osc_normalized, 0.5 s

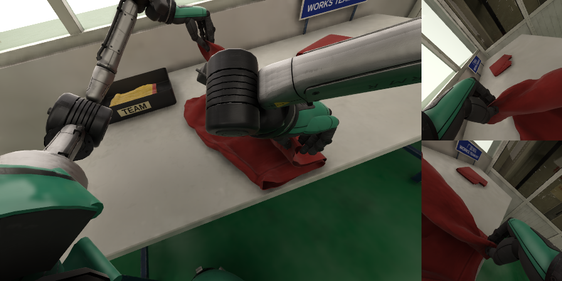R 448 62 903, 18 -8 -98, 86 -48 19, 0, tips 16 37 124, 22 53 126, 3 52 126, -13 47 122, -28 49 109. L 679 385 988, 27 -17 -95, -81 50 -32, 0, tips 16 -37 124, 21 -52 126, 3 -50 125, -12 -47 122, -28 -49 110. Base. Head 33 33. Camera 197 49 1161, 52 46 -72, 52 -84 -15

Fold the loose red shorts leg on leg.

[-0.029, 0.011, -0.031, -0.091, -0.164, -0.011, 1.00, 0.000, 0.000, 0.000, 0.000, 0.000, 0.000, 0.000, 0.000, 0.000, 0.000, 0.000, 0.000, 0.000, 0.000, 0.000, -0.068, 0.056, -0.073, -0.142, -0.223, -0.011, 1.00, 0.000, 0.000, 0.000, 0.000, 0.000, 0.000, 0.000, 0.000, 0.000, 0.000, 0.000, 0.000, 0.000, 0.000, 0.000, 0.000, 0.000, 0.000, 0.000, 0.000]
